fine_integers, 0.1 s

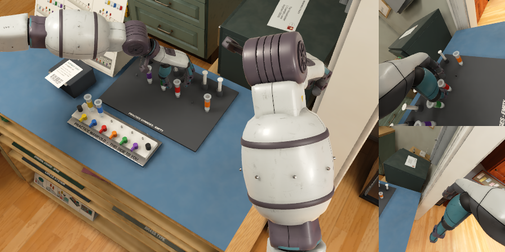R 792 -155 492, 0 0 -100, 100 0 0, 119, tips 21 -14 152, 30 130 154, 6 130 155. L 857 328 85, 0 0 -100, -92 38 0, 33, tips 21 -31 153, 34 -85 155, 9 -85 154. Base. Camera 285 -440 1189, 36 44 -82, 76 -65 -2
79201,-15480,49182,22192,22183,0,11900,2127,-1359,15191,2995,12959,15360,573,13029,15451,85690,32763,8473,17419,-26080,28,3349,2128,-3124,15342,3354,-8503,15465,868,-8521,15442,0,0,0

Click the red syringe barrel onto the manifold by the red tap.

79189,-15487,49195,22194,22185,3,11900,2124,-1353,15192,2996,12954,15362,572,13023,15453,85692,32764,6873,17440,-26086,32,3360,2142,-3111,15341,3380,-8448,15468,868,-8438,15438,12,4,0
